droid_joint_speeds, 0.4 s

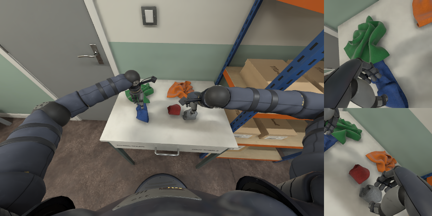R joints 80 59 -89 135 -135 78 -102, 453 -181 963, 0 0 -100, 100 5 0, 35, tips 15 22 124, 21 72 125, 4 71 125, -13 72 122, -27 74 109. L joints 71 24 -79 84 59 -85 68, 569 81 882, -38 -7 -92, -91 -16 39, 40, tips 15 -19 124, 21 -74 125, 4 -74 125, -13 -75 122, -28 -76 109. Torso joints 703. Base. Head -5 52. Camera 125 -7 1407, 61 -5 -79, -9 -100 0

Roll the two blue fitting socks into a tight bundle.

[0.00, 0.00, 0.00, 0.00, 0.00, 0.00, 0.00, 0.64, 0.000, 0.000, 0.000, 0.000, 0.000, 0.000, 0.000, 0.000, 0.000, 0.000, 0.000, 0.000, 0.000, 0.000, 0.000, 0.05, 0.14, -0.13, 0.51, -0.35, -0.02, 0.40, 0.58, 0.000, 0.000, 0.000, 0.000, 0.000, 0.000, 0.000, 0.000, 0.000, 0.000, 0.000, 0.000, 0.000, 0.000, 0.000, 0.000, 0.000, 0.000, 0.000, 0.00, 0.00]
